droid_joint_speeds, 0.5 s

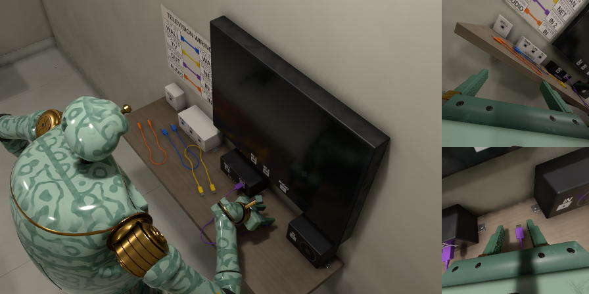R joints 31 32 -53 111 20 -91 -87, 527 -181 858, 76 -11 -64, -15 -99 0, 48. L joints -44 58 -28 94 -95 -82 29, 215 418 798, 99 -10 -7, -6 -92 38, 110. Torso joints 338. Base. Camera -87 -771 2169, 39 53 -75, 80 -60 -1

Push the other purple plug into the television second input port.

[-0.01, -0.01, -0.02, -0.06, -0.04, 0.05, 0.02, 0.62, 0.00, 0.00, 0.00, 0.00, 0.00, 0.00, 0.00, 0.00, 0.000, 0.000, 0.000, 0.000]
